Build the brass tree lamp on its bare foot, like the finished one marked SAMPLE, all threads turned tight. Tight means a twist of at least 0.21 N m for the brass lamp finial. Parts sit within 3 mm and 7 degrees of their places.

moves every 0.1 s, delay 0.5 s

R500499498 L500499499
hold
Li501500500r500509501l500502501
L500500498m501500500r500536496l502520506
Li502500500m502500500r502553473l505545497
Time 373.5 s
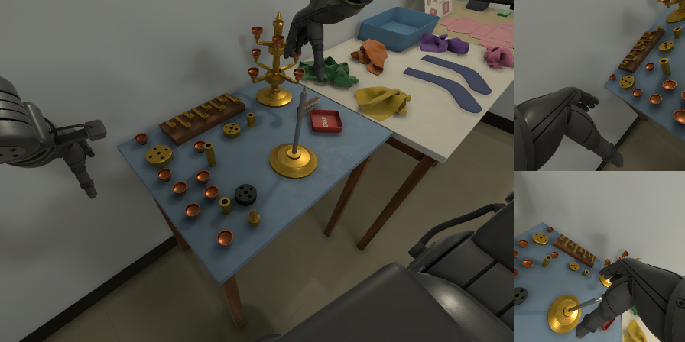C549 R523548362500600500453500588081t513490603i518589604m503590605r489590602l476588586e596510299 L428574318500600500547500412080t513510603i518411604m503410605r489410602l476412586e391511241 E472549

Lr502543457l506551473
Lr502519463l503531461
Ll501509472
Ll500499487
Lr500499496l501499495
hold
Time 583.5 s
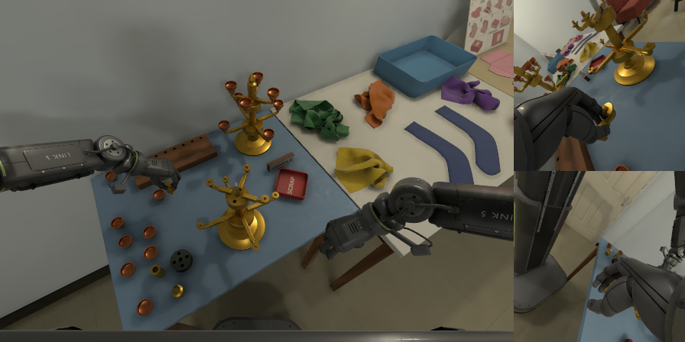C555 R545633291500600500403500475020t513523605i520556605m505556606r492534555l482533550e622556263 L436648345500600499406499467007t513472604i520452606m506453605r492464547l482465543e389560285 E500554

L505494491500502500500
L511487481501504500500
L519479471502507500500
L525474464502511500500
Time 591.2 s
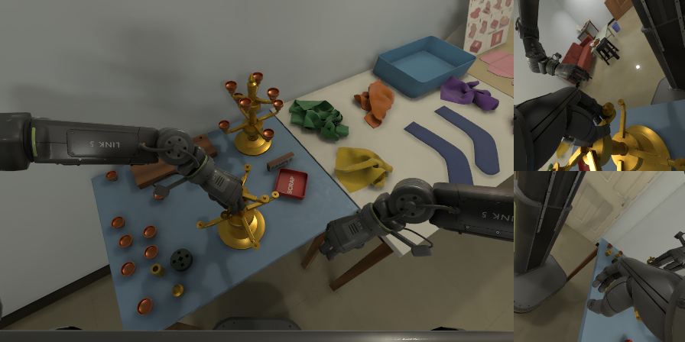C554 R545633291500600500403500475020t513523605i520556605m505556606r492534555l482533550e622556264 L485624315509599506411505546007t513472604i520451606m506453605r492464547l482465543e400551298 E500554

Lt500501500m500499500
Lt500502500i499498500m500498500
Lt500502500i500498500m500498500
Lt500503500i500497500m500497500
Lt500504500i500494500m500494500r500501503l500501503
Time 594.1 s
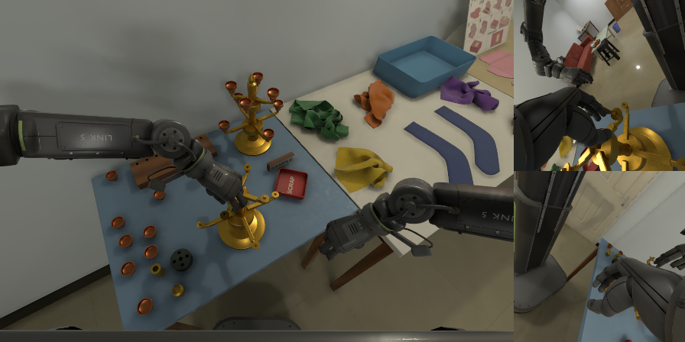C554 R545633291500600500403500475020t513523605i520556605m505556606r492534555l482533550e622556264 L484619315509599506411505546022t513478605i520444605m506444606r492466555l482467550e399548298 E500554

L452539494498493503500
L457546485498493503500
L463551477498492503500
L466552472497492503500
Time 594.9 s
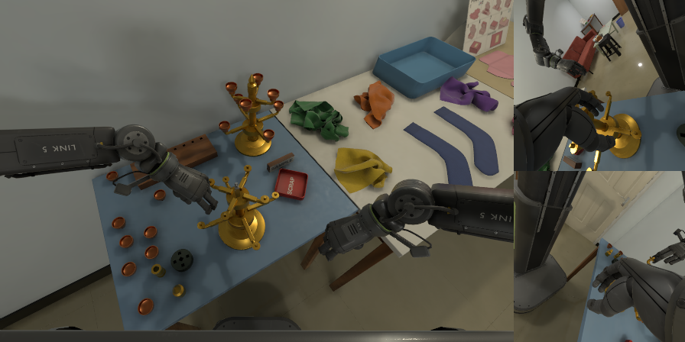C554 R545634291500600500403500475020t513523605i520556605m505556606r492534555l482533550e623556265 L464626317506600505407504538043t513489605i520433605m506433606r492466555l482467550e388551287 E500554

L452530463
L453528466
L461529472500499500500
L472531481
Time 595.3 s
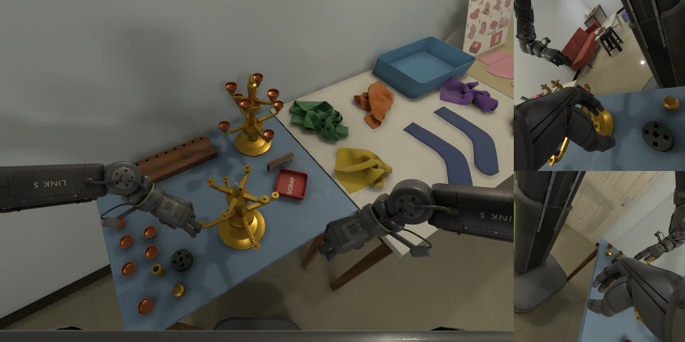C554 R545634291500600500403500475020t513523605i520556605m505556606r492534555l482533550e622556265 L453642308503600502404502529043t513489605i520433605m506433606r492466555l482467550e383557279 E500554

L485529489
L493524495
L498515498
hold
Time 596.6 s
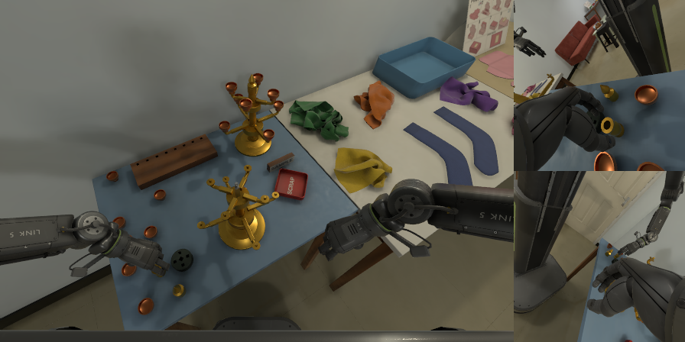C554 R545634292500600500403500475020t513523605i520556605m505556606r492534555l482533550e622556265 L431664292501600500403500524043t513489605i520433605m506433606r492466555l482467550e377563266 E500554

L501514499
L501515499
L501515499
L501514499
L501510499
hold
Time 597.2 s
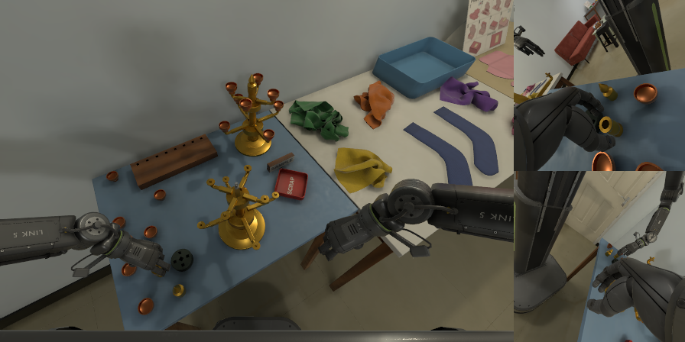C554 R545634292500600500403500475020t513523605i520556605m505556606r492534555l482533550e622556265 L431666292501600500403500524043t513489605i520433605m506433606r492466555l482467550e378564267 E500554

L500502499
hold
hold
hold
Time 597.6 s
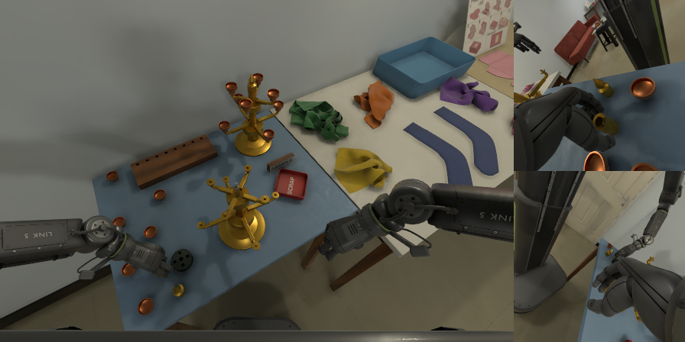C554 R545634292500600500403500475020t513523605i520556605m505556606r492534555l482533550e622556265 L431671292501600500403501524043t513489605i520433605m506433606r492466555l482467550e380568269 E500554

Lt500494500i500505500m500506500
hold
Lt500494500i500505500m500506500
Lt500495500i500505500m500506500
Lt500496500i500504500m500506500
Lt500496500i500504500m500506500
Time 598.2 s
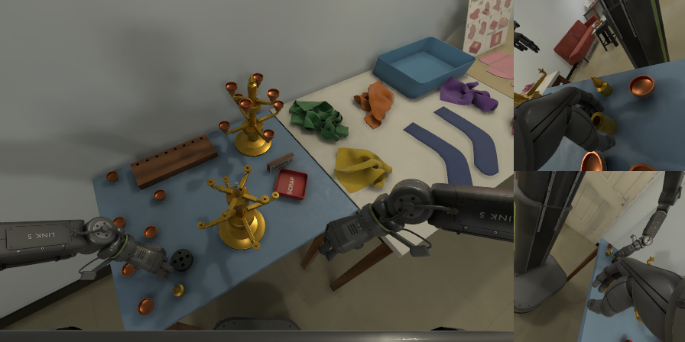C554 R545634292500600500403500475020t513523605i520556605m505556606r492534555l482533550e622556265 L431672292501600500403500524043t513489605i520433605m506433606r492466555l482467550e380569269 E500554

Lt500495500i500504500m500506500
Lt500495499i500504500m500504499
Lt500500499i500505500m500501499
Li500505500
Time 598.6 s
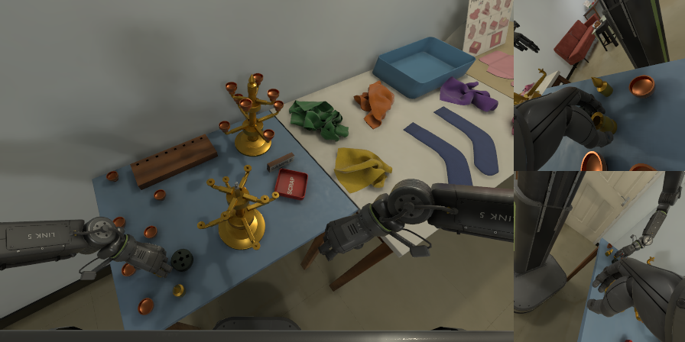C554 R545634292500600500403500475020t513523605i520556605m505556606r492534555l482533550e622556265 L431672292501600500403500524028t513481605i520440605m506441606r492466555l482467550e380569269 E500554

Lt500499500i500501500m500502499
Lt500491498i499501499m500504498r500500499l500500499
Lt501484496i499503498m499507497r500500498l500500498
Lt501482495i499506498m499508497r500500497l501500498
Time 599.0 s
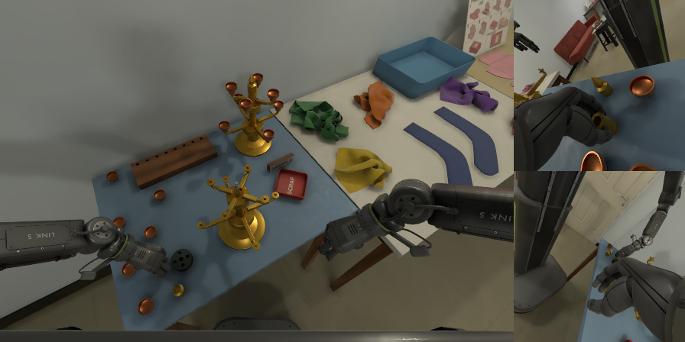C554 R545634292500600500403500475020t513523605i520556605m505556606r492534555l482533550e622556265 L431672292501600500403500524021t513479605i520445605m506445606r492466555l482467550e380569269 E500554

L500496499t501484496l501500498
L500491499i499507498m500509497r500500498l501500498
L500485499r500500498l500500498
L500482500t501484495m500510496r500500498l500500498
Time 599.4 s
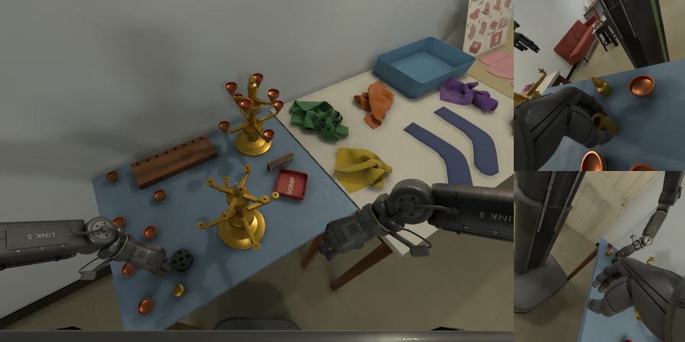C554 R545634292500600500403500475020t513523605i520556605m505556606r492534555l482533550e622556265 L431672292501600500403500524020t513479604i520446605m506446605r492466555l482467549e380569269 E500554

L504475502r500500498l500500498
L510468505500499500500t501483495i499507498r500500498e495483500
L519460511500498500500r500500498l500499498e495482500
L528453516500496500500e496483501
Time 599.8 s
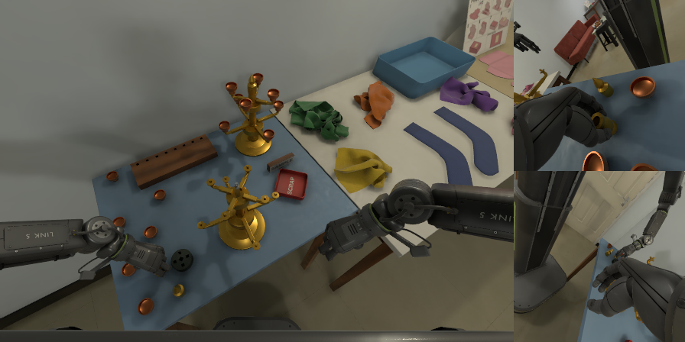C554 R545634292500600500403500475020t513523605i520556605m505556606r492534555l482533550e623556265 L431671292501600500403500524018t513477604i520447605m505446605r492466552l483467547e380568269 E500554

L534448520500495500500
L539445522500494500500r499499499l500499499
L541445523500494500500
L543446524500494500500
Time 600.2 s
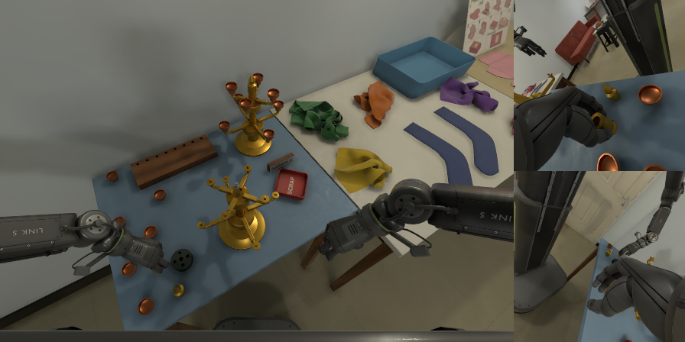C554 R545634292500600500403500475020t513523605i520556605m505556606r492534555l482533550e623556265 L433662294500600501403500524018t513477604i520447605m505446605r492467549l482467545e378563267 E500554

L543447525500493500500
L544448526500493500500t500483495r500499499l500499500
L544448526500493499500
L545449526500493499500
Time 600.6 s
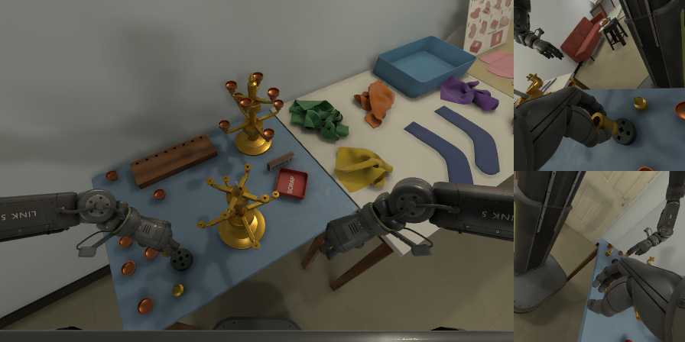C554 R545633292500600500403500475020t513523605i520556605m505556606r492534555l482533550e623556265 L443645300500600501402500519018t513477604i520447605m505446605r492466548l482466543e377557268 E500554

L545449526500493499500e523477533
L546450526500493500500
L546451526500494500500
L547454526500495500500e533472534
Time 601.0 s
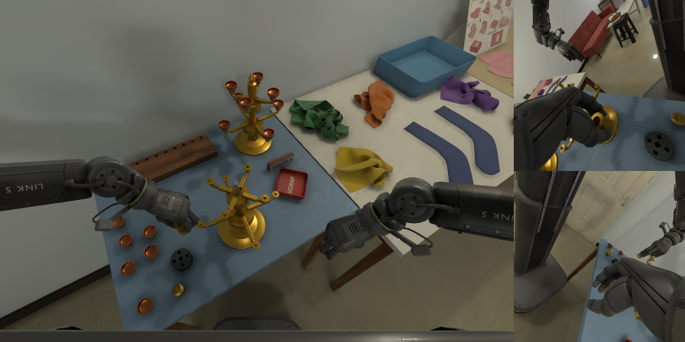C554 R545633292500600500403500475020t513523605i520556605m505556606r492534555l482533550e623556264 L457629308500600500401499512018t513477604i520447605m505446605r491465547l482465543e380552275 E500554

L543463524500496499500e534476531
L537477521501497499500
L526492515
L515506508
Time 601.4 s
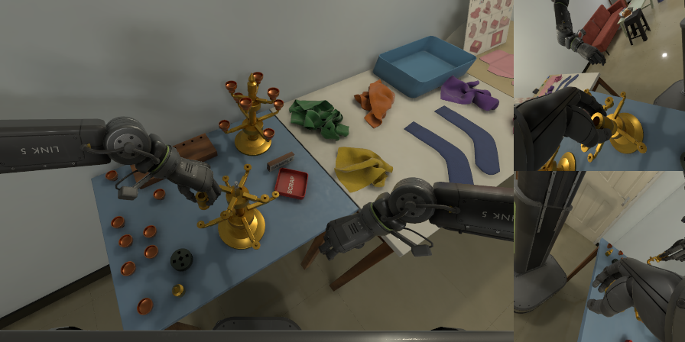C554 R545633292500600500403500475020t513523605i520556605m505556606r492534555l482533550e623556264 L472612317500600500400500504018t513477604i520447605m505446605r491465547l482465543e387545285 E500554

L506510502
L501509500
L499504499500499500500
hold
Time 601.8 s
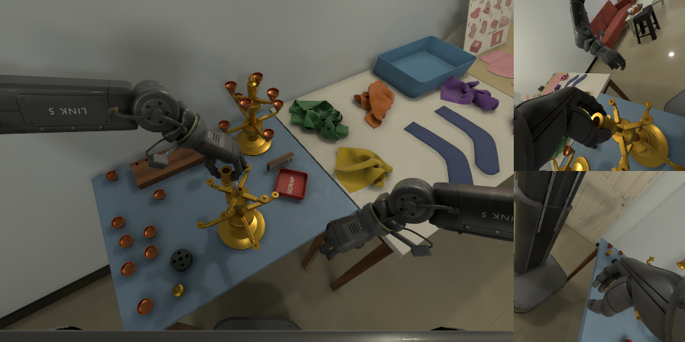C554 R545633291500600500403500475020t513523605i520556605m505556606r492534555l482533550e622556264 L485602325500600500400500500018t513477604i520447605m505446605r491465547l482465543e397537295 E500554

hold
hold
hold
hold
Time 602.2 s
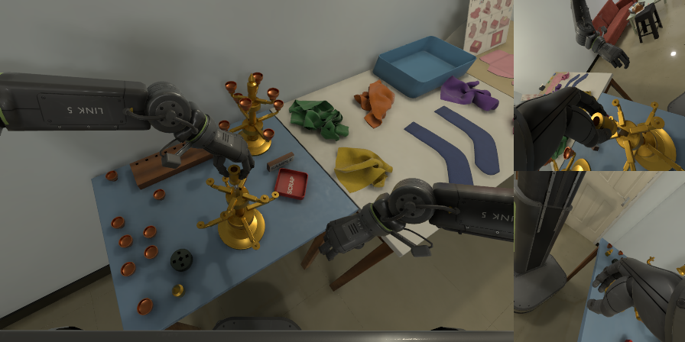C554 R545633291500600500403500475020t513523605i520556605m505556606r492534555l482533550e622556264 L488605326500600500400500499018t513477604i520447605m505446605r491465547l482465543e401538298 E500554

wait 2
L500500497501500499500
L500501496502500498500
L500502496
L500504498
L500506499
L500509499
L500510499t501483495m499511495r500499500
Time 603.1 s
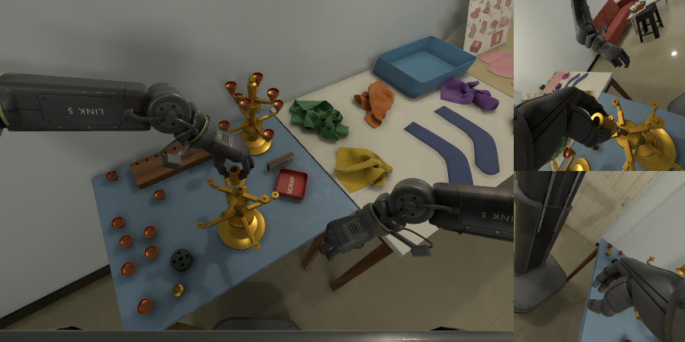C554 R545633291500600500403500475020t513523605i520556605m505556606r492534555l482533550e622556264 L488605326500600500400500498018t513477604i520447605m505446605r491465547l482465543e401538299 E500554

L499511499
L499512498
L499512498
L499511498
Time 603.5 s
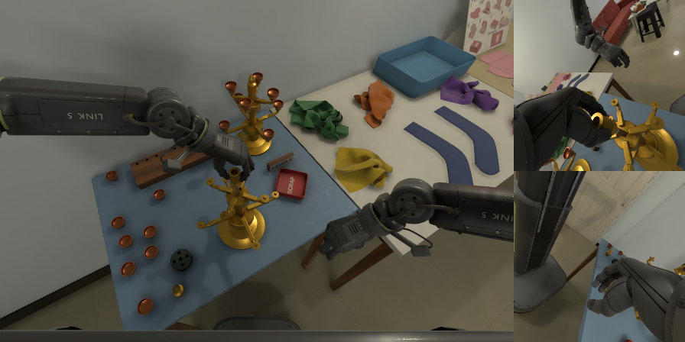C554 R545633291500600500403500475020t513523605i520556605m505556606r492534555l482533550e622556264 L488606326502600502400502498018t513477604i520447605m505446605r491465547l482465543e400539298 E500554

L500511499
L500512499
L500513499
L499513499
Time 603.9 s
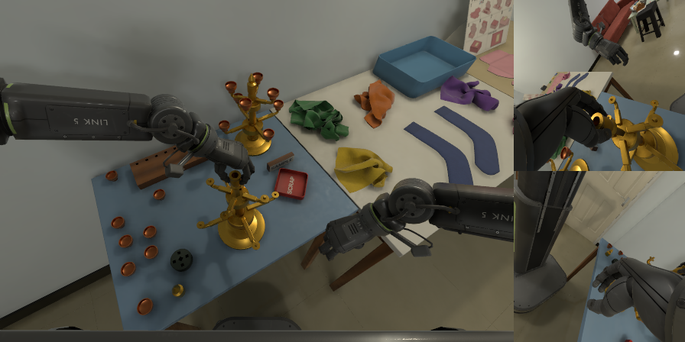C554 R545633291500600500403500475020t513523605i520556605m505556606r492534555l482533550e622556264 L488610326502600502400502498018t513477604i520447605m504446605r492464547l482465543e401540299 E500554

L499513498
L499513498
L500512498
hold
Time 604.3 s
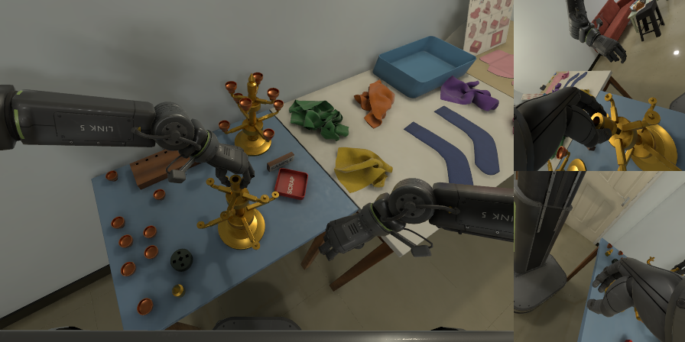C554 R545633291500600500403500475020t513523605i520556605m505556606r492534555l482533550e622556264 L488614326502600502400502498018t513477604i520447605m504446605r492464547l482465543e401542299 E500554

L500504499
hold
hold
hold
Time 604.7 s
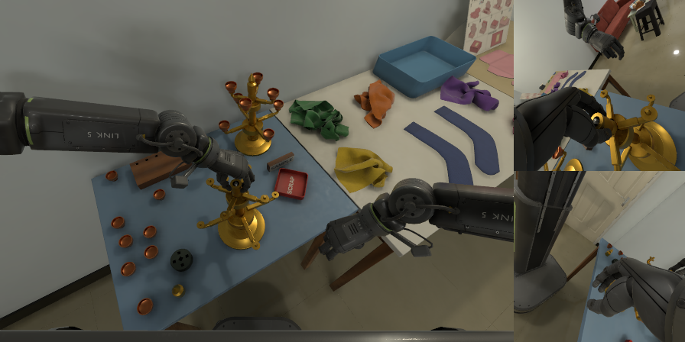C554 R545633291500600500403500475020t513523605i520556605m505556606r492534555l482533550e622556264 L488618326502600502400502498018t513477604i520447605m504446605r492464547l482465543e402545300 E500554

hold
hold
hold
Lt500491498i499503499m500505498
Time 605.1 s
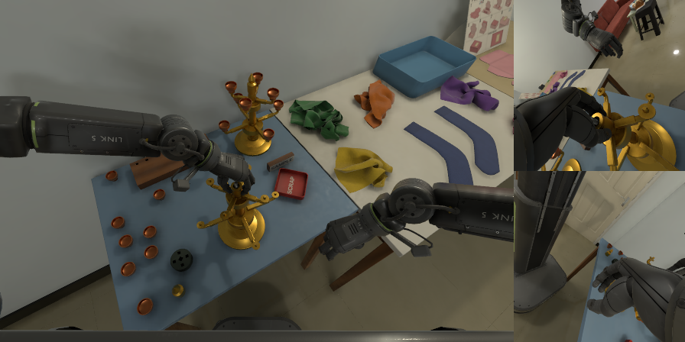C554 R545633291500600500403500475020t513523605i520556605m505556606r492534555l482533550e622556264 L488621326502600502400502498018t513477604i520447605m504446605r492464547l482465543e403546300 E500554

Lt501500500i500501500m500501500
Lt500501500i500499500m500499500
Lt500501500i500498500m500498500
Lt500501500i500497500m500498500
Lt500502500i500497500m500497500
Lt500508500i500491500m500492500r500500502l500502502
Lt500510500i500488500m500489500r500501503l500501502
Lm501491500r500503504l501502504
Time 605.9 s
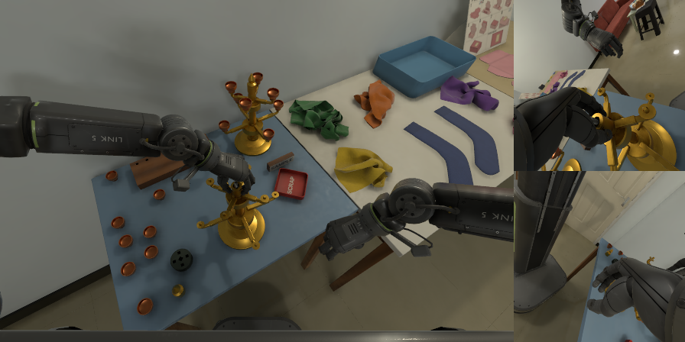C554 R545633291500600500403500475020t513523605i520556605m505556606r492534555l482533550e622556264 L488621326502600502400502498021t513479604i520446605m504445605r492464547l482465543e403546301 E500554

Lr500501505l500500503
Ll500500502
Lr500499503l500500501
Lr500500502l500500501
Ll500500501
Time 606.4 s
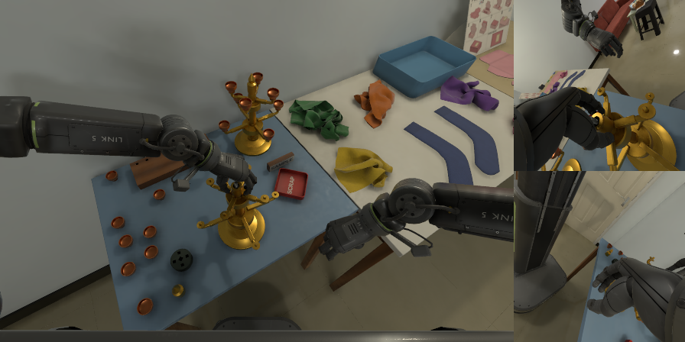C554 R545633291500600500403500475020t513523605i520556605m505556606r492534555l482533550e622556264 L488621326502600502400502498037t513486605i520437605m504436605r492465549l481466544e403546300 E500554

Ll500500501
L499499499l501501502
Ll501500501
Ll501500501
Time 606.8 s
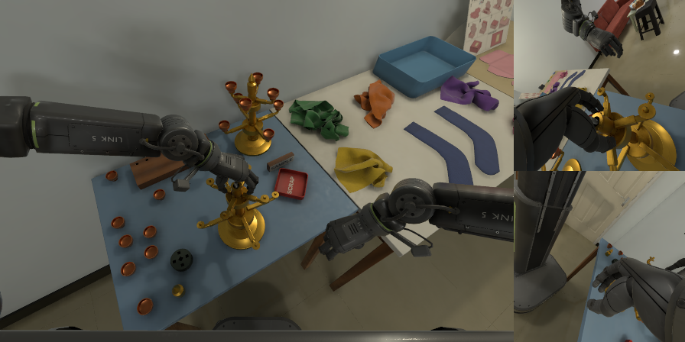C554 R545633291500600500403500475020t513523605i520556605m505556606r492534555l482533550e622556264 L488621326502600502400502498046t513490604i520432605m505432605r492466554l482467548e403546300 E500554

L499496499
L500490498
L500483498
L499478496
L496476487
L492478472
L488486456
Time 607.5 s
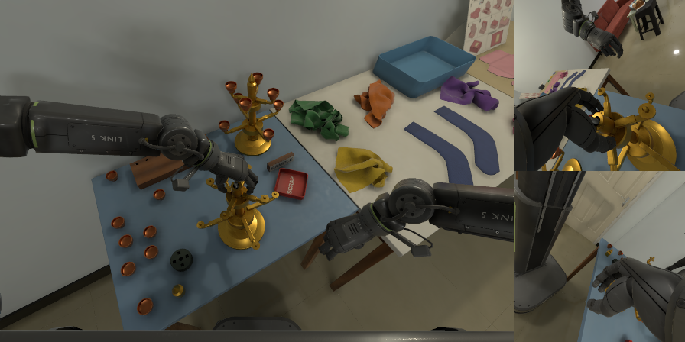C554 R545633291500600500403500475020t513523605i520556605m505556606r492534555l482533550e622556264 L488620326502600502400502498046t513490604i520432605m505432605r492466555l482467550e402546300 E500554

L484497442
L479509435e470508472
L475521435499501500500e465528466
L470531440e464544457
